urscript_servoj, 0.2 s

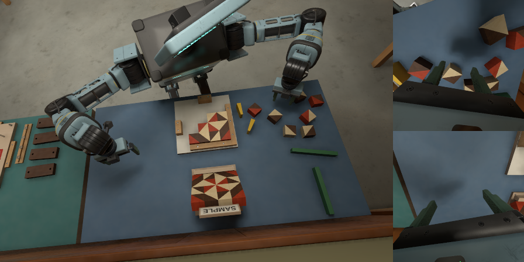R joints 142 67 -83 105 105 -112 41, 457 -382 171, -1 0 -100, 0 100 0, 110. L joints 149 75 -102 125 99 -97 8, 418 360 86, 6 5 -100, 67 74 7, 61. Torso joints 311. Base. Camera 784 -106 937, -39 5 -92, 32 94 -9
servoj([2.4866, 1.1675, -1.4517, 1.8317, 1.8316, -1.9550, 0.7240]) # right
rq_move(0) # right
servoj([2.5959, 1.3020, -1.7715, 2.1755, 1.7200, -1.6880, 0.1347]) # left
rq_move(114) # left
set_torso([0.311])
set_base([0.000, 0.000, 0.0000])

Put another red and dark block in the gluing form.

servoj([2.5707, 1.3900, -1.7539, 2.0251, 1.6900, -1.7404, 0.1122]) # left
